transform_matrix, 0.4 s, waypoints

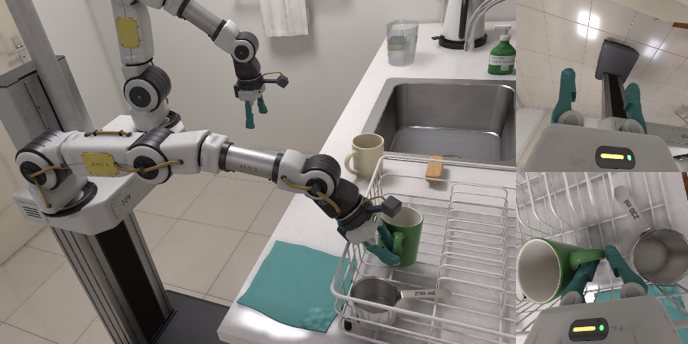R 766 -109 99, 63 0 -77, 0 -100 -1, 9. L 342 252 153, 0 0 -100, 0 -100 0, 72. Camera 864 -692 690, -42 72 -55, 90 41 -15
right matrix: 0.775 -0.005 0.632 0.766 -0.007 -1.000 0.001 -0.109 0.632 -0.005 -0.775 0.099; gripper: 0.009
left matrix: 1.000 0.000 -0.002 0.342 0.000 -1.000 -0.001 0.252 -0.002 0.001 -1.000 0.153; gripper: 0.072

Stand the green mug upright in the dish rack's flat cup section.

right matrix: 0.775 0.004 0.631 0.766 0.003 -1.000 0.002 -0.108 0.631 0.001 -0.775 0.088; gripper: 0.021
left matrix: 1.000 0.000 -0.001 0.341 0.000 -1.000 0.000 0.252 -0.001 0.000 -1.000 0.153
